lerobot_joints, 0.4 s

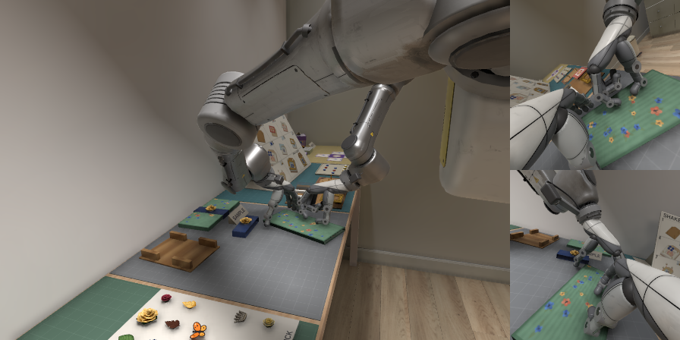R joints 64 72 -113 128 164 52 -42, 471 -278 21, 19 32 -93, 98 -8 17, 12, tips 16 30 122, 18 71 124, 7 47 80, -11 44 71. L joints 81 -3 -118 43 -15 30 99, 560 -269 19, 0 -3 -100, 13 99 -3, 104, tips 8 18 128, 25 -121 130, 6 -121 131, -11 -121 127. Torso joints 784. Camera 97 542 426, 55 -79 -27, -83 -56 -4
{"right_j1.pos": 64.0, "right_j2.pos": 72.1, "right_j3.pos": -112.7, "right_j4.pos": 128.4, "right_j5.pos": 163.5, "right_j6.pos": 51.7, "right_j7.pos": -41.7, "right_grip.pos": 12, "right_thumb_x.pos": 16.3, "right_thumb_y.pos": 30.3, "right_thumb_z.pos": 122.4, "right_index_x.pos": 17.7, "right_index_y.pos": 70.9, "right_index_z.pos": 123.9, "right_middle_x.pos": 7.0, "right_middle_y.pos": 46.8, "right_middle_z.pos": 80.2, "right_ring_x.pos": -10.9, "right_ring_y.pos": 43.8, "right_ring_z.pos": 71.3, "left_j1.pos": 81.0, "left_j2.pos": -2.9, "left_j3.pos": -118.2, "left_j4.pos": 43.2, "left_j5.pos": -15.3, "left_j6.pos": 30.1, "left_j7.pos": 99.3, "left_grip.pos": 100, "left_thumb_x.pos": 7.9, "left_thumb_y.pos": 18.0, "left_thumb_z.pos": 128.4, "left_index_x.pos": 24.5, "left_index_y.pos": -120.7, "left_index_z.pos": 130.1, "left_middle_x.pos": 6.4, "left_middle_y.pos": -120.7, "left_middle_z.pos": 131.1, "left_ring_x.pos": -11.1, "left_ring_y.pos": -120.9, "left_ring_z.pos": 126.6, "t1.pos": 783.9}

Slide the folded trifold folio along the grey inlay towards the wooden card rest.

{"right_j1.pos": 63.9, "right_j2.pos": 72.0, "right_j3.pos": -112.7, "right_j4.pos": 128.3, "right_j5.pos": 163.4, "right_j6.pos": 51.7, "right_j7.pos": -41.7, "right_grip.pos": 12, "right_thumb_x.pos": 16.1, "right_thumb_y.pos": 30.2, "right_thumb_z.pos": 122.5, "right_index_x.pos": 17.6, "right_index_y.pos": 70.5, "right_index_z.pos": 123.4, "right_middle_x.pos": 7.0, "right_middle_y.pos": 46.8, "right_middle_z.pos": 80.3, "right_ring_x.pos": -10.9, "right_ring_y.pos": 43.6, "right_ring_z.pos": 71.7, "left_j1.pos": 80.3, "left_j2.pos": -4.3, "left_j3.pos": -117.2, "left_j4.pos": 40.3, "left_j5.pos": -19.4, "left_j6.pos": 32.4, "left_j7.pos": 101.8, "left_grip.pos": 100, "left_thumb_x.pos": 8.2, "left_thumb_y.pos": 18.3, "left_thumb_z.pos": 128.4, "left_index_x.pos": 24.4, "left_index_y.pos": -120.4, "left_index_z.pos": 130.6, "left_middle_x.pos": 6.4, "left_middle_y.pos": -120.8, "left_middle_z.pos": 131.0, "left_ring_x.pos": -11.0, "left_ring_y.pos": -120.9, "left_ring_z.pos": 126.5, "t1.pos": 784.6}
